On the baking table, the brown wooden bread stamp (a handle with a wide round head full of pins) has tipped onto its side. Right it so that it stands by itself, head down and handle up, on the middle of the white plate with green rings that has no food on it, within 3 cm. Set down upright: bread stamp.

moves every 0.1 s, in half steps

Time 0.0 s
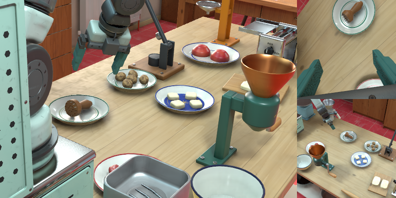C526 R475620535470590530592519535094e471503472

hold
R496500509502504499500
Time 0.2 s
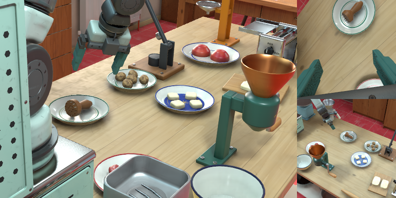C526 R475620536470590530592519535094e471503472

R488502524503512497500
R478508540505522495500
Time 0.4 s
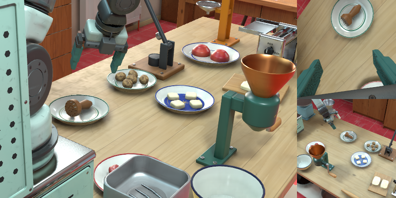C526 R474620538472590532593518532094e470503473

R472514553508528494500
R471520557508532494500
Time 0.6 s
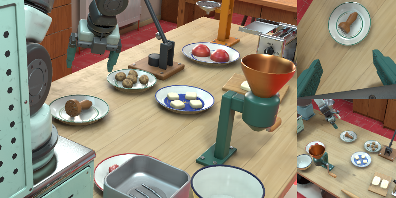C526 R470622545479590539597514519094e468504475

R471526559508534492500
R473530557510534492500
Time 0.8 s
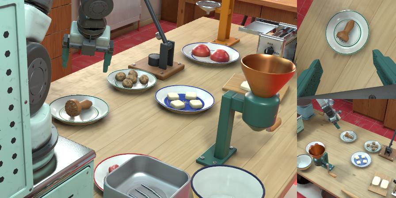C526 R467625552487589544599511507094e466506479

R476534556510532492489
R479538552508532492500e557548537
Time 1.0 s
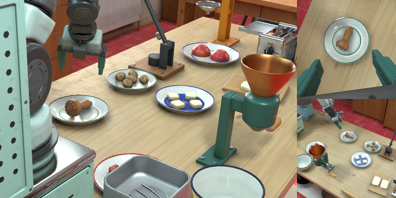C526 R464630558496588547600508494085e470510483

R481536551508534492479e545554542
R481538551510534492500e525558548
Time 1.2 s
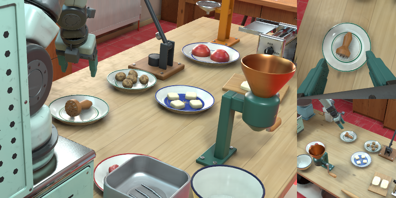C526 R462634563505586550598505482071e475515487

R483544549510534492489e505562555
R488546547510532492500
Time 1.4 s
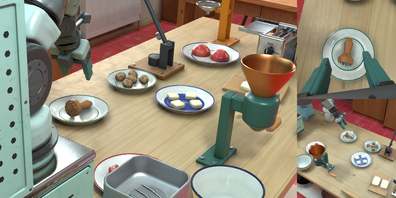C526 R460639569514584552595503469060e475522493

R493552546508532492489
R498552541508532492500
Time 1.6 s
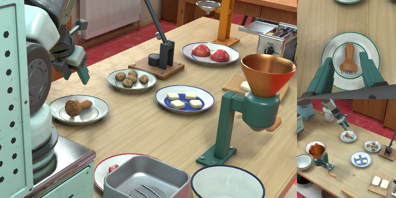C526 R460645573523582552591502458049e473529499

R502554533508532492500
R505550528508526494500
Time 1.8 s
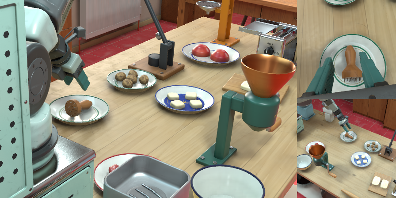C526 R460649576530580551586500450049e469537505

R507538520505514495500
R505522512502506499500
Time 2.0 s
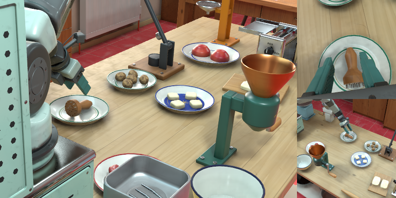C526 R461654579534579551583500444049e467542508

hold
R500500500
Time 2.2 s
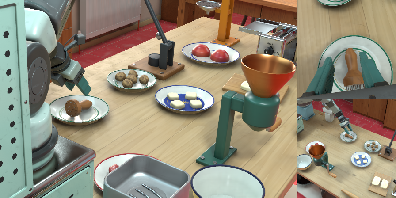C526 R461655579535579551582500443049e467543508

hold
R500500500500500500497
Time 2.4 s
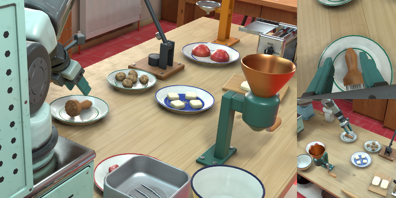C526 R461655579535579551583500444049e467543508

R505510503
R514526510
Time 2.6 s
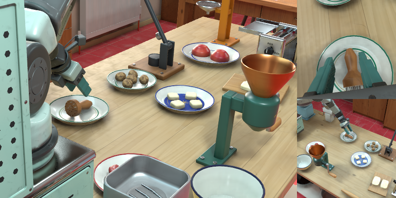C526 R462656580535579551582500443046e467544508

R519540515500498498497
R522548518
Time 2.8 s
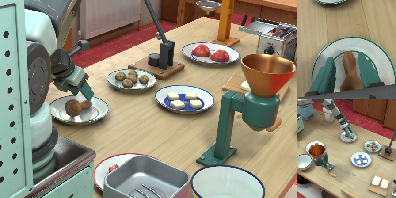C526 R464661581535578551583500444042e468548510

R516544517500498500497
R513534514
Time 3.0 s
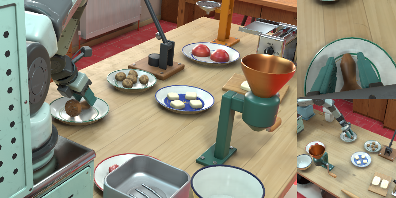C526 R466666583534579551583500444039e469553511

R510526511500500500497
R506518508
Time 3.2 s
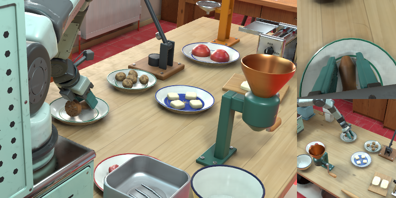C526 R467669584535579551583500444036e469556512

R503512505500500500497
hold
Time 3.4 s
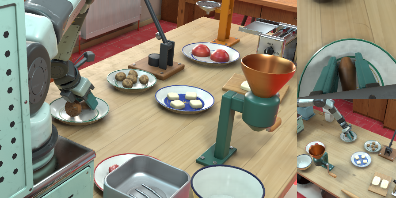C526 R467670585535579551583500444033e469557512

R498500500500500500497
hold
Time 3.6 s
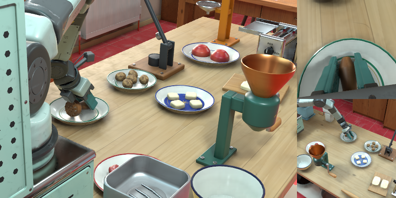C526 R467669585535579551583500444030e469557513

R500500500500500500497
hold
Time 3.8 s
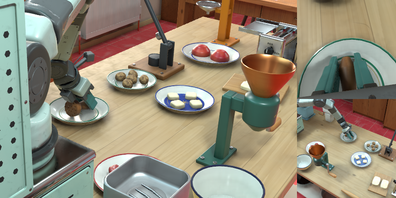C526 R467669585535579551583500444029e469557513

R500500500
R500488500
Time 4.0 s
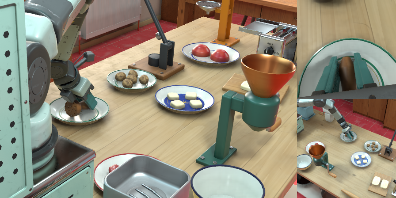C526 R467669585535579551583500444029e469557513

R499470498e508476492
R495452495498500501496
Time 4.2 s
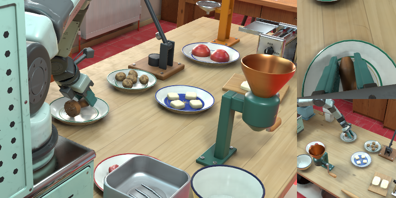C526 R467665584535579551583500444029e469555512

R492440490495500503509
R488440483490500506500
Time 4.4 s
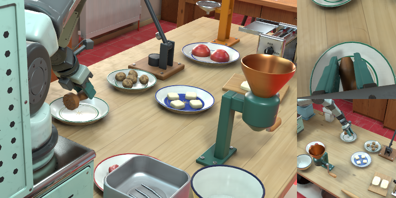C526 R466658583533580549583500444029e470549510

R484446475485500511500
R482458475485500511500
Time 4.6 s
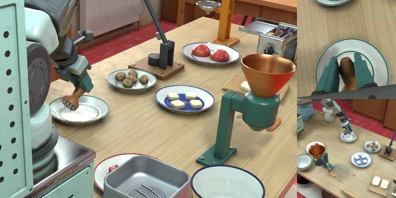C526 R464653580530584545583500444030e470542507

R485476476488500507509
R488488483493500504500
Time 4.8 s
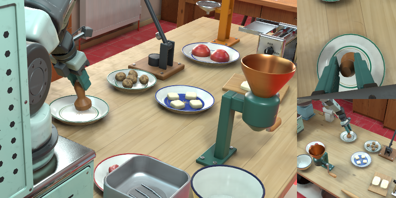C526 R462651578528587541583500444030e471539505

hold
hold
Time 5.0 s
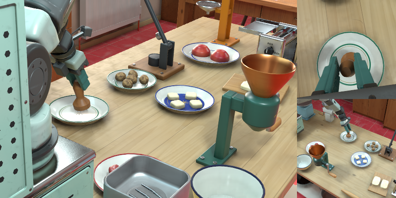C526 R462650577528587541583500444029e471538505

R500502500495500511500
R500506500491500520500
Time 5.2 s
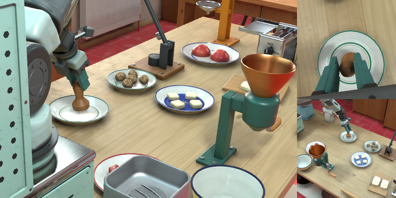C526 R462651577523589538583503444029e473539505

R502510500491500520500
R501514502493500519500
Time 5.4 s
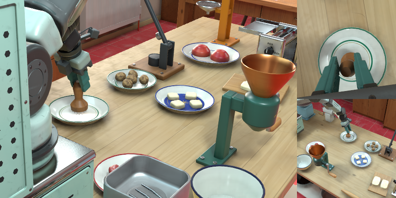C526 R462652577518592536583506444029e477540504

R500514500495500511500
R500508500
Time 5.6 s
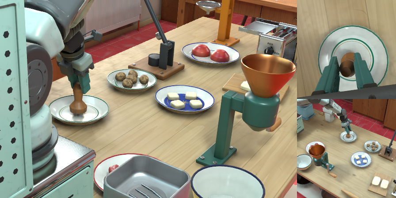C526 R462653577513593534582509444029e480542504

R500506500
hold
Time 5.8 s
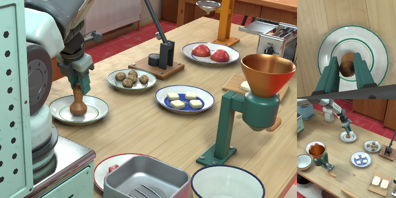C526 R462654577513593534582509444030e480543504

hold
hold
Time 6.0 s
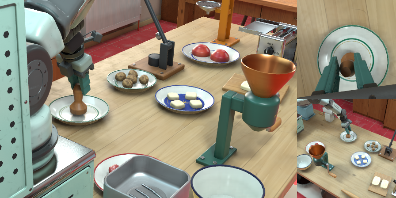C526 R462654577513593534582509444029e480543504

R500500498500500500517
hold
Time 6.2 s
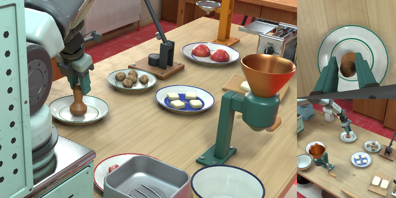C526 R462654577513593534582509444033e480543504

R500500500
hold
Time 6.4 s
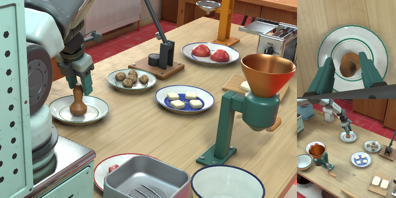C526 R462654577513593534582509444046e480543504

R499490498502500499540
R498472493510500494540
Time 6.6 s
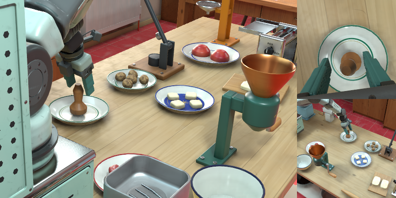C526 R462652577514592536583509444068e479542504

R498450491517500490534e474446481
R498430491520500486500e469434474
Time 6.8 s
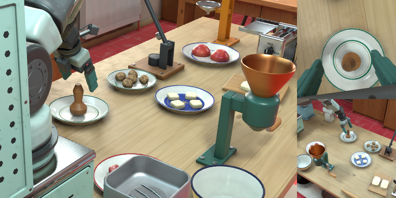C526 R462646576518589542583509445094e476536502

R498418491522500485500e469432467
R498416493522500485500e474438465
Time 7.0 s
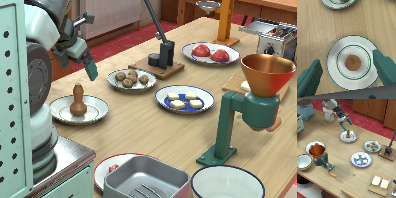C526 R461637575523584550584509446094e473528498

R499428496517500488500e481452470
R499446498513500491500e487466476
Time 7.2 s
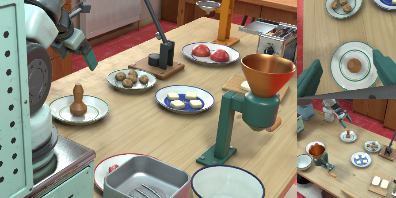C526 R461629574527579555584509447094e471522495

R500468498508500494500
hold
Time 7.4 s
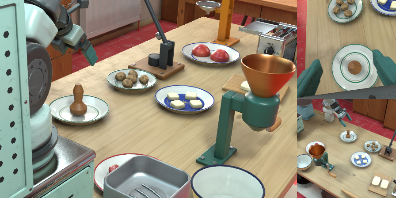C526 R461626574528577557584509447094e470520493

hold
hold
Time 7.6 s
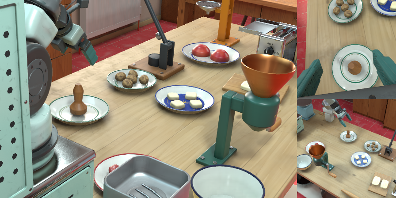C526 R461626574528577557584509447094e470520493

hold
hold
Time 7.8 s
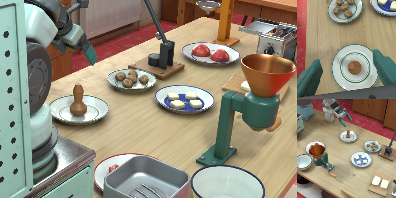C526 R461626574528577557584509447094e470520493

hold
hold
